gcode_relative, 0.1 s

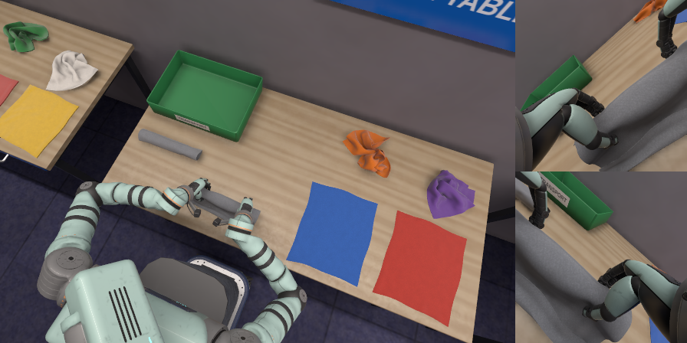R 441 -71 73, 0 14 -99, 100 0 0, 33, tips 13 11 105, 17 57 106, 3 57 106. L 442 90 74, 1 -14 -99, -100 0 -1, 32, tips 11 -13 105, 18 -57 106, 4 -58 105. Base. Camera 247 -209 1122, 31 13 -94, 39 -92 0

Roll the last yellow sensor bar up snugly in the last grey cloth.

T1 G91 G1 X1.5 Y-0.3 Z5.9 A0.0 B0.0 C0.0 S18.3
T2 G91 G1 X1.5 Y0.2 Z5.8 A0.0 B0.0 C0.0 S17.6
